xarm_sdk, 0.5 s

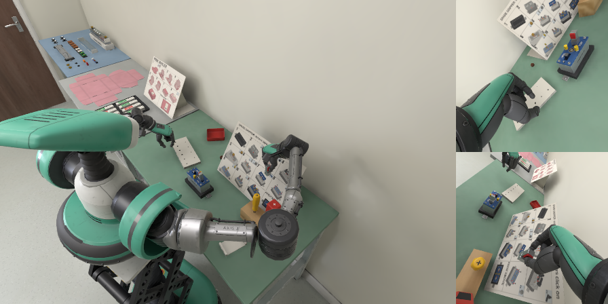R 496 -292 276, 0 -1 -100, 45 89 -1, 5, tips 15 32 124, 16 58 125, 7 45 63, -10 43 56, -22 42 51. L 436 248 158, 0 1 -100, -73 69 0, 9, tips 14 -29 124, 15 -64 125, 6 -44 74, -10 -40 66, -22 -39 60. Base. Camera -163 -559 1036, 58 42 -70, 57 -82 -1
right.set_servo_cartesian([496.0, -291.8, 276.1, -179.6, 0.3, 153.0])
right.set_gripper_position(42)
right.move_thumb(14.7, 31.7, 124.1)
right.move_index(15.8, 58.1, 125.3)
right.move_middle(6.8, 44.9, 62.7)
right.move_ring(-10.4, 43.0, 55.7)
right.move_little(-22.0, 41.7, 50.7)
left.set_servo_cartesian([436.1, 247.6, 158.1, 179.9, 0.5, -133.4])
left.set_gripper_position(83)
left.move_thumb(14.2, -29.4, 123.8)
left.move_index(15.3, -64.0, 125.1)
left.move_middle(6.2, -43.6, 74.1)
left.move_ring(-9.9, -39.8, 66.1)
left.move_little(-21.6, -38.8, 59.7)
base.move(0.0, 0.0, 0.0)

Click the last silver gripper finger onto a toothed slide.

right.set_servo_cartesian([494.2, -150.3, 279.3, -179.8, 0.1, 157.3])
right.set_gripper_position(0)
right.move_thumb(19.5, 62.7, 111.1)
right.move_index(21.8, 30.0, 111.3)
right.move_middle(6.8, 44.9, 62.6)
right.move_ring(-10.6, 43.3, 55.6)
right.move_little(-21.5, 41.7, 50.6)
left.set_servo_cartesian([436.3, 247.9, 158.3, 180.0, 0.5, -133.4])
left.set_gripper_position(81)
left.move_thumb(14.4, -29.5, 123.9)
left.move_index(15.2, -63.7, 125.0)
left.move_middle(6.2, -43.7, 74.3)
left.move_ring(-10.0, -39.7, 66.0)
left.move_little(-21.4, -38.8, 59.8)
